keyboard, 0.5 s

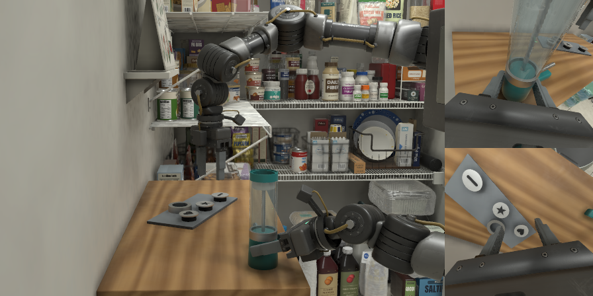R -30 293 1333, 1 100 0, 64 0 -76, 65. L 85 373 1016, -78 38 50, 54 0 84, 58. Camera 415, 0 17 99, 100 0 0

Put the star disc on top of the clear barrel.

R> a15 f53 w43 L> x10
